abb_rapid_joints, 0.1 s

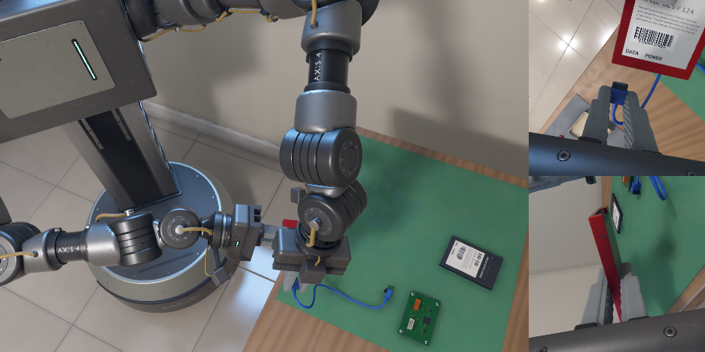R joints 59 -12 -79 74 -13 -21 -42, 523 336 896, 34 90 -27, 9 -31 -95, 9. L joints -59 144 41 88 -41 33 129, 611 303 923, 9 -31 -95, 33 90 -26, 14. Torso joints 643. Camera 849 222 1674, -52 12 -85, 33 94 -7
T_ROB_R: MoveAbsJ [58.9,-11.6,-78.5,74.1,-13.1,-21.5,-42.2], vmax, fine, tool0;
T_ROB_R: g_MoveTo 9.0;
T_ROB_L: MoveAbsJ [-58.9,144.4,40.7,87.6,-40.7,32.6,129.0], vmax, fine, tool0;
T_ROB_L: g_MoveTo 14.5;
Set_torso [643.4];

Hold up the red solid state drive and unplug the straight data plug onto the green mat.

T_ROB_R: g_MoveTo 0.1;
T_ROB_L: MoveAbsJ [-58.9,144.3,40.7,87.7,-40.7,32.5,129.0], vmax, fine, tool0;
T_ROB_L: g_MoveTo 0.0;
